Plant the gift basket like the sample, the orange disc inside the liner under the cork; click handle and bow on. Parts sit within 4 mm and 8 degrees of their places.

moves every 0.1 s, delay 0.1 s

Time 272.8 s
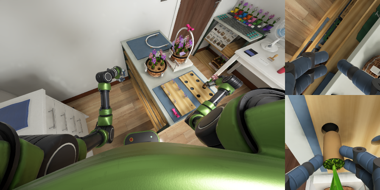C564 R652677370478588541412500453024t500479645i512518646m488522647e589650280 L466667373519591536542459581013t500516645i512486646m488485646e451656259

R445472522i500495499
R436475526t500507498
R431478528m500492498
R430480528500500501500
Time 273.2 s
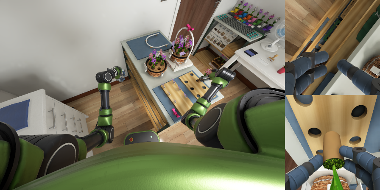C564 R632669378478589541412500453024t500479645i512518647m488522647e582652282 L466667373519591536542459581013t500516645i512486646m488485646e451656259

R429482527
R429483527
R429484527t500508498
R428484527
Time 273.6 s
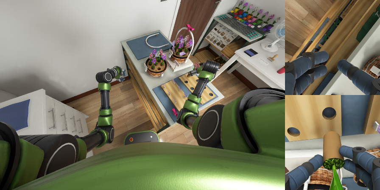C564 R608663387478589541412499453024t500479645i512518647m488522647e575652285 L466667373519591536542459581013t500516645i512486646m488485646e451656259

R428484527
R428484526i500495498
R428485526i500494498m500491497
R427487526501501501500
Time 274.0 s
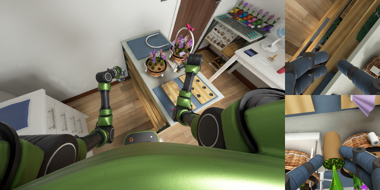C564 R583658396478589541412499453024t500479645i512518646m488522647e568650291 L466667373519591536542459581013t500516645i512486646m488485646e451656259

R427490526t500509497
R427493526501501500500
R433500524
R442510522500501499500
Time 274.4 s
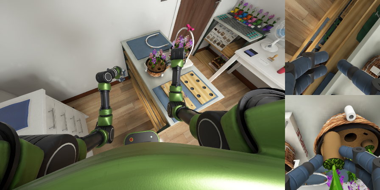C564 R558656405478588542411500454023t500479645i512518646m488522647e559647298 L466667373519591536542459581013t500516645i512486646m488485646e452656259

R459518517
R477522509500501500500
R492517503
R499510500
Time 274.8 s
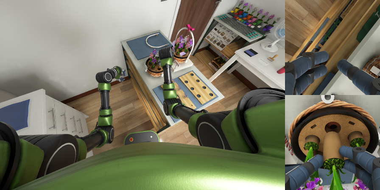C564 R548663410479589541411500455023t500479645i512518646m488522647e555646299 L466667373519591536542459581013t500516645i512486646m488485646e452656258

hold
R500500499501500500500
hold
hold
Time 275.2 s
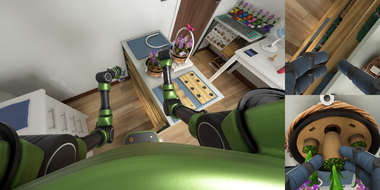C564 R548664410479588542411500455023t500479645i512518646m488522647e555646299 L466667373519591536542459581013t500516645i512486646m488485646e452656259

R500503497498500500500
R500508496495501501500
R501512496
R501514498
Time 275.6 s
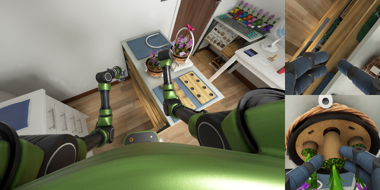C564 R548666409479590539410498456023t500479645i512518646m488522647e555646299 L466667373519591536542459581013t500516645i512486646m488485646e452656259

R500518498
R500520499
R500520499
R500518498
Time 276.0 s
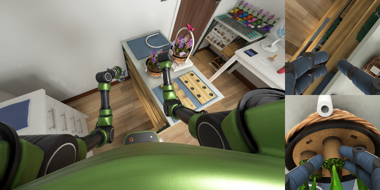C564 R548673409479590538410497456023t500479645i512518646m488522647e555647298 L466667373519591536542459581013t500516645i512486646m488485646e452656259

R500512498
hold
hold
hold
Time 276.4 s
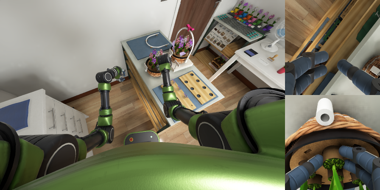C564 R548676409479590538410498456023t500479645i512518646m488522647e556647297 L466667373519591536542459581013t500516645i512486646m488485646e452656259

Rt500506498i500496498m500493498
Rt500502500i500499500m500498500
Rt500499500i500501500m500501500
Rt500498500i500502500m500502500
Rt500497500i500503500m500503500
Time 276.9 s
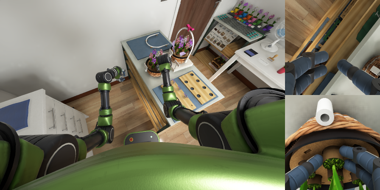C564 R548676409479590538410498456027t500477646i512519647m488523647e556647297 L466667373519591536542459581013t500516645i512486646m488485646e452656259

Rt500496500i500505500m500504500
Rt500491500i500511500m500509500
Rm500506500
hold
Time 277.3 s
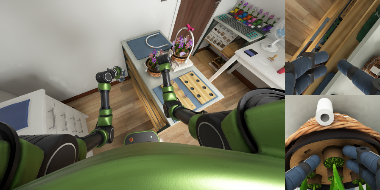C564 R548676409479590538410498456042t500470646i512527647m488530647e556647297 L466667373519591536542459581013t500516645i512486646m488485646e452656259

Rt500498500
R500498498
R503492493i500501500
R507486487
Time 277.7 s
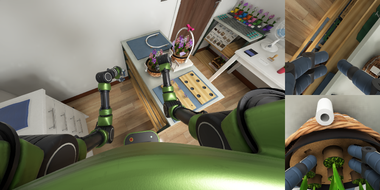C564 R548675408479590538410498456045t500468646i512530646m488531647e556648296 L466667373519591536542459581013t500516645i512486646m488485646e452656259

R511479480500500499500
R514477475499500496500
R519482468496501489500
R522489464494501482500
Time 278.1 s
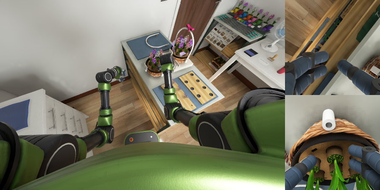C564 R553668401483591538410501456046t500468646i512531646m488531647e557650292 L466667373519591536542459581013t500516645i512486646m488485646e452656259

R517496471494501484500
R509498484
hold
hold
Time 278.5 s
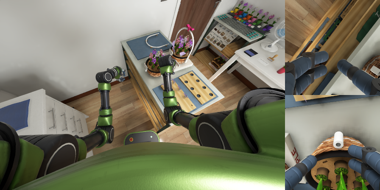C564 R558668394496594533411512457046t500468646i512531646m488531647e556651289 L466667373519591536542459581013t500516645i512486646m488485646e452656259

hold
hold
hold
R505500492499501496500t500504500i500496500m500495500
R511502485497501491500t500512500i500488500m500487500
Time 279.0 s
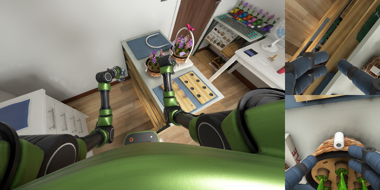C564 R558668394497594533411512457045t500468646i512531646m488530647e556651289 L466667373519591536542459581013t500516645i512486646m488485646e452656259

R519505474495501484500t500512500
R524507466493501479500t500512500i500488500m500488500
R527509460492502477500t500505500i500495500m500494499
R527509461492502478500t500504500i500495500m500496500
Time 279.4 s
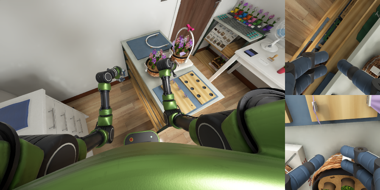C564 R566670384518595526414528457019t500482646i512518647m488517647e556654282 L466667373519591536542459581013t500516645i512486646m488485646e452656259

R523509468494502482500t500503499i500498499m500497499
R517508477495501487500t500502500i500498500m500499500
R510505487497501492500t500503499i500498499m500497499
Rt500500501i500499500m500500501
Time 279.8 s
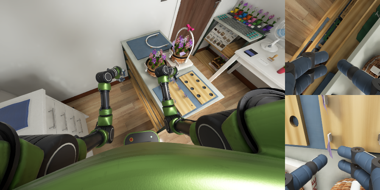C564 R573673375535591520420540456014t500484645i512516646m488515646e557656276 L466667373519591536542459581013t500516645i512486646m488485646e452656259

Rm500500501
Rt500499500m500501500
Ri500500501
hold
R502504500
R506513502
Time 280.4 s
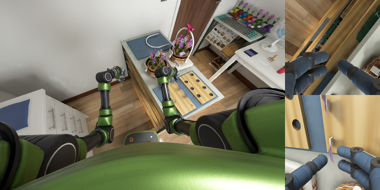C564 R573673374536591520420541456014t500484645i512515647m488515646e557656275 L466667373519591536542459581013t500516645i512486646m488485646e452656259

R509520503
R509522504
R507517503
hold
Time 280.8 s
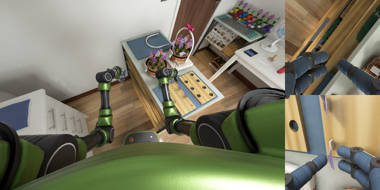C564 R576679376536591519420541456014t500484645i512515647m488515646e558656275 L466667373519591536542459581013t500516645i512486646m488485646e452656259

hold
hold
hold
Rt500504500i500494499m500495500
hold
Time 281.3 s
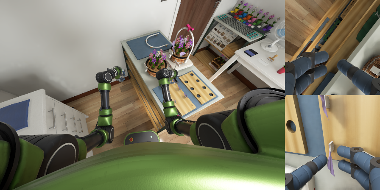C564 R577681376536591520420541456014t500484645i512515647m488515646e558656275 L466667373519591536542459581013t500516645i512486646m488485646e452656259

Ri500494500
Rt500499500i500496500m500495500
Ri500496500m500495500
Ri500495500m500495500
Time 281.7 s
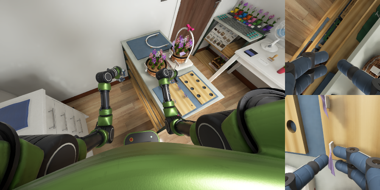C564 R577681376536591520420541456006t500486646i512509647m488509647e558656275 L466667373519591536542459581013t500516645i512486646m488485646e452656259

Rt500501500i500499500m500499500
Rt500505498i500499499m500499499
Rt500509497i500497498m500497498
Rt500510496i500495497m500495497
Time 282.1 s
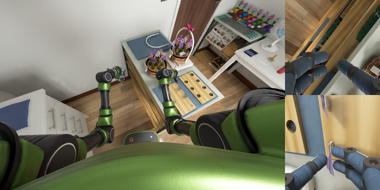C564 R577681376536591520420541456005t500485645i512508647m488508647e558656274 L466667373519591536542459581013t500516645i512486646m488485646e452656259

R500494499t500508497i500494497
R500485499m500494497
R498475500500498500500m500494498
R495469501500495501500
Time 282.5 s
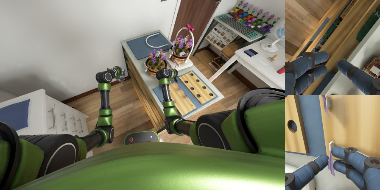C564 R577678376536591520420541456003t500487645i512507646m488508646e558656275 L466667373519591536542459581013t500516645i512486646m488485646e452656259

R487465505499488501500
R475462510498480502500
R463460516498472503500
R452458521498467504500
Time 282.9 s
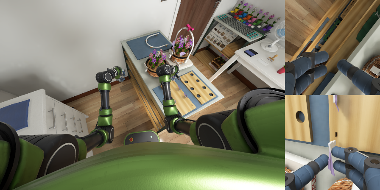C564 R571667379531592523427539443003t500487645i512507646m488508646e557655278 L466667373519591536542459581013t500516645i512486646m488485646e452656259

R447459524498464504500
R444462525498463503500
R445470525498463503500
R448480526498464502500
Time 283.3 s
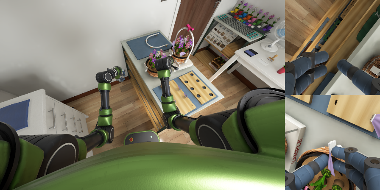C564 R553654387516594530456535417003t500487645i512507646m488508646e554652285 L466667373519591536542459581013t500516645i512486646m488485646e452656259

R459495525499468501500
R474509524500474500500
R488520519501482500500
R496524511
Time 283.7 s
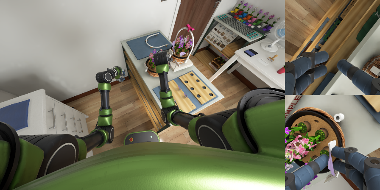C564 R539652396505594533488533406003t500487645i512507646m488508646e553651289 L466667373519591536542459581013t500516645i512486646m488485646e452656259

R500521503
hold
hold
hold
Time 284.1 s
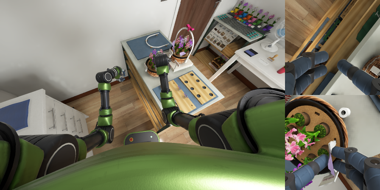C564 R538658398502594533493533406003t500487645i512507646m488508646e554652288 L466667373519591536542459581013t500516645i512486646m488485646e452656259

R500500499
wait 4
R501500499
hold
hold
hold
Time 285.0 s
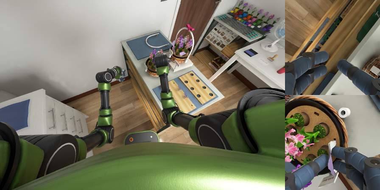C564 R539659398502594533493534406003t500487645i512507646m488508646e554652287 L466667373519591536542459581013t500516645i512486646m488485646e452656259

R501500499
R501501499
R501502500
R500502500
R500503500
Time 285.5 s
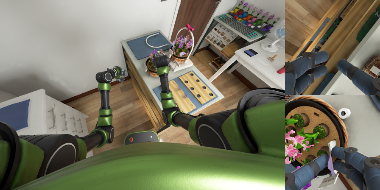C564 R539660398502594533493533406003t500487645i512507646m488508646e554652287 L466667373519591536542459581013t500516645i512486646m488485646e452656259

R499503500
R499503500
R499503500
hold
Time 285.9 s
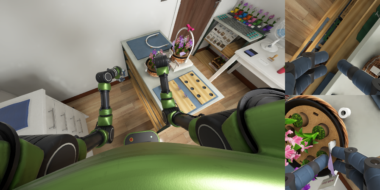C564 R539661398502594533493533406003t500487645i512507646m488508646e554652287 L466667373519591536542459581013t500516645i512486646m488485646e452656259

hold
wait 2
Rm500493497
hold
R501503499500499500500
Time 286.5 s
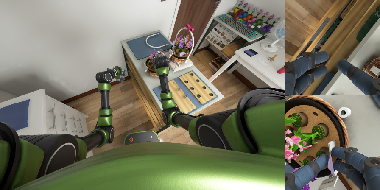C564 R539661398502594533493534406003t500487645i512507646m488508646e554652287 L466667373519591536542459581013t500516645i512486646m488485646e452656259

R501507499
R502510498500499501500
R502510498501499501500
R501507498
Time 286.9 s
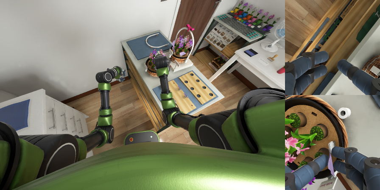C564 R539664398502594533494533406003t500487645i512507646m488507646e555652286 L466667373519591536542459581013t500516645i512486646m488485646e452656259

hold
hold
hold
Rt500506498i500495498m500494497
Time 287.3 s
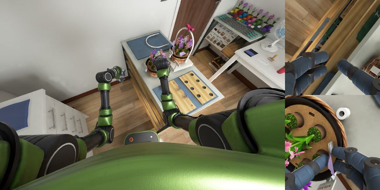C564 R539665398501594534494534406003t500487645i512507646m488507646e555653285 L466667373519591536542459581013t500516645i512486646m488485646e452656259

Rt500502499i500498499m500498499
Rt500499500i500501500m500501500
Rt500498500i500502500m500502500
Rt500497500i500503500m500503500
hold
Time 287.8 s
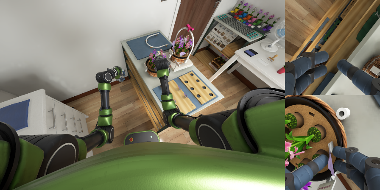C564 R539665398501594534494534406007t500485645i512509646m488509646e555653285 L466667373519591536542459581013t500516645i512486646m488485646e452656259

Ri500503500m500503500
Rt500501500i500504500m500504500
Ri500504500m500504500
hold
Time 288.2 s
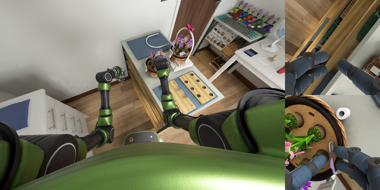C564 R539665398501594534494534406012t500484645i512513646m488513646e555653285 L466667373519591536542459581013t500516645i512486646m488485646e452656259

hold
R500492497t500499500
R500483493
R501475488500502501500
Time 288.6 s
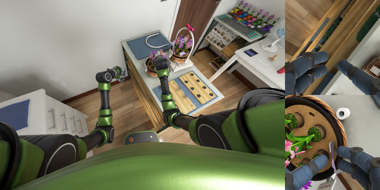C564 R539663397501594534494534406013t500484645i512514646m488515646e555653285 L466667373519591536542459581013t500516645i512486646m488485646e452656259

R501472483501505501500
R504479471502513502500
R508491458504521503500
R512505445505527504500
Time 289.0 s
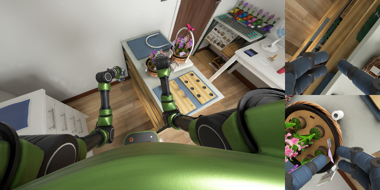C564 R541656389503593536481536409014t500484645i512514646m488515646e555654280 L466667373519591536542459581013t500516645i512486646m488485646e452656259

R515515437506531504500
R517521433506532504500
R518525432506532504500
R520526432507531504500
